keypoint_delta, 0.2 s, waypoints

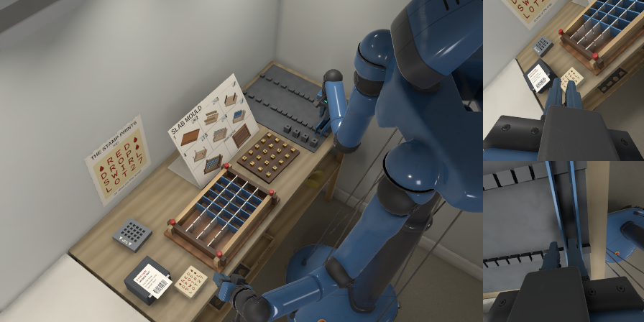R 403 1503 1446, 0 100 0, 81 0 -58, 16. L -46 1329 584, -48 57 67, 83 55 12, 10. Base. Camera 1580, 1 79 62, 100 -2 0

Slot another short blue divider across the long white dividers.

R505525505500500500500500500 L501500500 B500500500
